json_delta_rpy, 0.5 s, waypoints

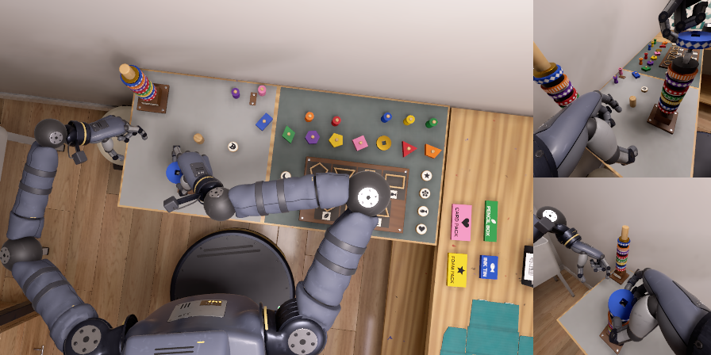R 448 42 275, -6 49 -87, 99 10 -1, 33, tips 16 14 110, 15 79 110, 7 44 63, -10 42 56, -22 41 51. L 542 176 169, -39 -29 -87, -60 80 0, 46, tips 15 -5 122, 15 -89 123, 7 -43 74, -10 -40 66, -21 -39 60. Base. Camera 333 -174 1458, 7 -1 -100, -9 -100 0

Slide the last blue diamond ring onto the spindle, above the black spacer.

{"right": {"position": {"x": 0.0, "y": 0.0, "z": -32.0}, "rotation": {"roll": 0.0, "pitch": -0.5, "yaw": -0.4}, "grip": 0.19, "thumb": {"thumb_x": 0.6, "thumb_y": 9.6, "thumb_z": -1.6}, "index": {"index_x": 1.0, "index_y": -9.0, "index_z": -2.3}, "middle": {"middle_x": 0.0, "middle_y": 0.0, "middle_z": -0.1}, "ring": {"ring_x": 0.2, "ring_y": -0.1, "ring_z": 0.3}, "little": {"little_x": 0.5, "little_y": 0.0, "little_z": 0.3}}, "left": {"position": {"x": -0.9, "y": -0.8, "z": 1.0}, "rotation": {"roll": -0.2, "pitch": -0.1, "yaw": -0.1}, "thumb": {"thumb_x": 0.1, "thumb_y": 0.1, "thumb_z": -0.3}, "index": {"index_x": 0.0, "index_y": -0.2, "index_z": 0.0}, "middle": {"middle_x": 0.0, "middle_y": 0.0, "middle_z": 0.1}, "ring": {"ring_x": 0.0, "ring_y": 0.0, "ring_z": 0.2}, "little": {"little_x": -0.5, "little_y": 0.0, "little_z": 0.1}}}
